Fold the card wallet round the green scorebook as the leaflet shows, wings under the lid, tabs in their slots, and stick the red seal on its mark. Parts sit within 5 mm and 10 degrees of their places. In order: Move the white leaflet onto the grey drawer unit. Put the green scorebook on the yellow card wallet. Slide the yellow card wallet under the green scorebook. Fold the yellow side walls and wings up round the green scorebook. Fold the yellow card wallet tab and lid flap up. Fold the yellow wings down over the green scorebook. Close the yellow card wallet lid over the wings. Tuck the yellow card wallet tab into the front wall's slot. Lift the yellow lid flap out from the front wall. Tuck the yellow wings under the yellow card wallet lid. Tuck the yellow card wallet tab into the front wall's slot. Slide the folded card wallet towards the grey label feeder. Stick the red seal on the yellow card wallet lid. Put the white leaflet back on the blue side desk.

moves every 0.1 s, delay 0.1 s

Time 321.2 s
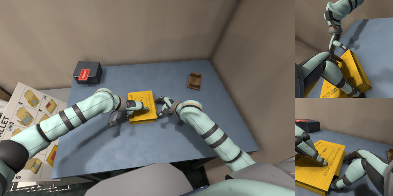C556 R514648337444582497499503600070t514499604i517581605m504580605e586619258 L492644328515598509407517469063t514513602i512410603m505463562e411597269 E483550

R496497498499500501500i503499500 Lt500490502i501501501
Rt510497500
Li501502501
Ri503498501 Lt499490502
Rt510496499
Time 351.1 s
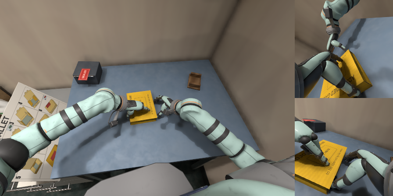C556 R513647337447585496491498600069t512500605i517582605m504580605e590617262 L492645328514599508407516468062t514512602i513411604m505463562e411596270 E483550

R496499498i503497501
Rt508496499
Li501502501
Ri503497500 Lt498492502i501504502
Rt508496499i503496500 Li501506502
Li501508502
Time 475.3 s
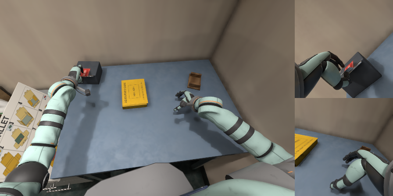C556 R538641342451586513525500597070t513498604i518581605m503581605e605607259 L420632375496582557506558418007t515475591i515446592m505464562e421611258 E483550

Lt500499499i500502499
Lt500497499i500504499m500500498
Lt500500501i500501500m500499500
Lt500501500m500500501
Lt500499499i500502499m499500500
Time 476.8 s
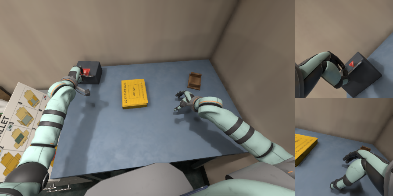C556 R538641342451586513525500597070t513498604i518581605m503581605e605607259 L420632375496582557506558419000t515469589i516453591m505463561e421611258 E483550

L499498498t500500502i500500501m500500502
Lt500496501i501505500m500500501
hold
Lt500496500
Lt500496500i499500500
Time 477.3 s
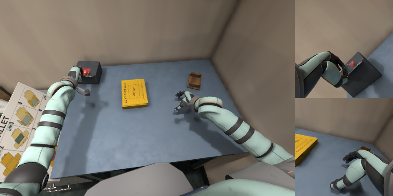C556 R538641342451586513525500597070t513498604i518581605m503581605e605607260 L420632375496582557506558419000t515467591i516456592m505464562e420611258 E483550

Lt500499499i500502498m500500499
Lt501497498i501505497m500500498
Lt501496497i502507496m500500497
Lt501495497m500500497
Lm500500497
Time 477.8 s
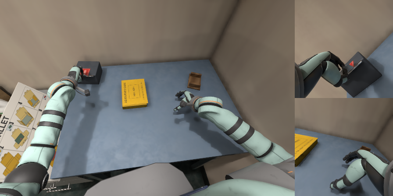C556 R538641342451586513525500597070t513498604i518581605m503581605e605607259 L420632375496582557506558418000t515466590i518457591m505464560e420611257 E483550

Li499506497m500500497
Lt500495497
Lm500500497
hold
L500498498m500500498
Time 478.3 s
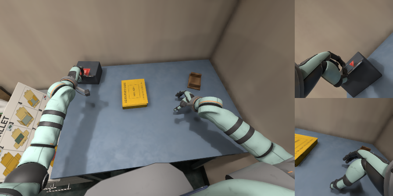C556 R538641342451586513525500597070t513498604i518581605m503581605e605607259 L420632375496582557506558419000t515466590i517457592m505463556e420611257 E483550

hold
Lm500499498
hold
hold
L500493500
L500488501
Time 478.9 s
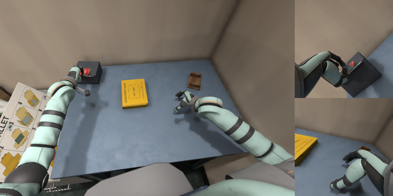C556 R538641342451586513525500597070t513498604i518581605m503581605e605607259 L420632375496582557506558418000t515466590i517457592m505463553e420611258 E483550

L500485503
L499484505
L499484506
L499484507e494491509
L499482507e490489509
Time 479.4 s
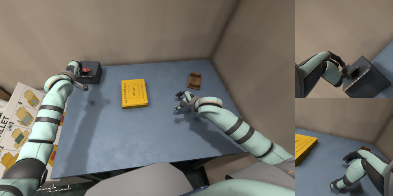C556 R538641342451586513525500597070t513498604i518581605m503581605e605607260 L419624378496582557506558418000t515466590i517457592m505463553e419608261 E483550

L502479504e494491508
L515477498500499500500e503498504
L529477492500498500500e507503500
L539484488500497500500e508504499
L544491488500497500500t502494497e509503500
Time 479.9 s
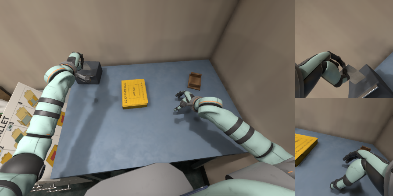C556 R538641342451586513525500597070t513498604i518581605m503581605e605607259 L428613378494582557508557419000t515466590i517457592m505463553e420607263 E483550

L545496488500497500500e510502502
L545499488500497500500e510500503
L545501488500497500500e509498505
L545503487500497500500e510497507
L545506487500498500500e516499506
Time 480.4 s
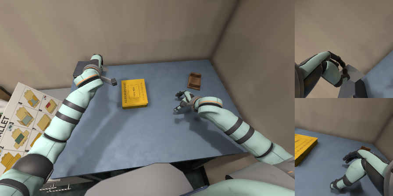C556 R538641342451586513525500597070t513498604i518581605m503581605e605607260 L453613372490582557513558419000t515466590i517457592m505463553e425607264 E483550

L544507488500498500500e526503503
L543510488500497499500e533505499
L542513488500497499500e529502501
L535515490500498500500e519497505
L526517492499498500500e511494507
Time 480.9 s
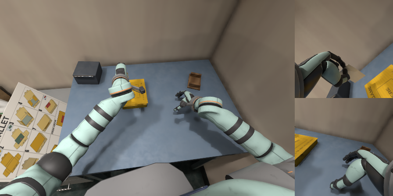C556 R537641342451586513525500597070t513498604i518581605m503581605e604607260 L477620365488582557517558420000t515466590i517457592m505463553e439608265 E483550

R499498499 L515515494499497500500e508495506
L506511496500497500500e505497503
L502505498
hold
hold
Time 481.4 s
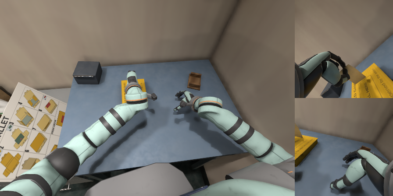C556 R537641342451586513525500597070t513498604i518581605m503581605e604607259 L483626364485582556520558421000t515466590i517457592m505463553e442607267 E483550

hold
hold
hold
L498499499
hold
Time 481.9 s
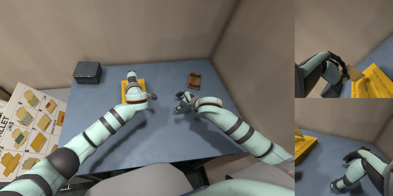C556 R537641342451586513525500597070t513498604i518581605m503581605e604607260 L483626364485582556520558421000t515466590i517457592m505463553e441607267 E483550

hold
hold
L500502501501499496500
L501506502501498494500e501497504
L500504501500498496500
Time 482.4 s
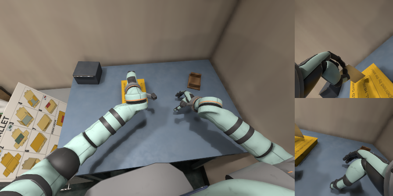C556 R537641342451586513525500597070t513498604i518581605m503581605e604607260 L483628364488582556524557422000t515466590i517457592m505463553e442606268 E483550

L499500500
hold
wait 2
L500500499
L500501499e498497504
L500501499e496495505
